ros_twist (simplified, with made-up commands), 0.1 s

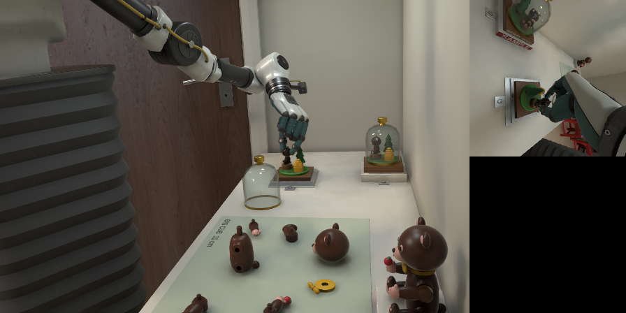R 507 -258 80, -35 5 -94, -12 -99 -1, 8, tips 16 31 124, 15 64 125, 6 45 63, -10 43 56, -22 41 51. Base. Camera -344 -1028 371, 64 73 -25, 73 -67 -9

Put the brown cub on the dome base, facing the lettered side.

twist: {linear: {x: -0.005, y: 0.001, z: -0.013}, angular: {x: 0.00, y: 0.00, z: 0.00}}
gripper: {position: 0.000}
thumb: {thumb_x: 0.000, thumb_y: 0.000, thumb_z: 0.000}
index: {index_x: 0.000, index_y: 0.000, index_z: 0.000}
middle: {middle_x: 0.000, middle_y: 0.000, middle_z: 0.000}
ring: {ring_x: 0.000, ring_y: 0.000, ring_z: 0.000}
little: {little_x: 0.000, little_y: 0.000, little_z: 0.000}
cmd_vel: {linear: {x: 0.000, y: 0.000}, angular: {z: 0.00}}
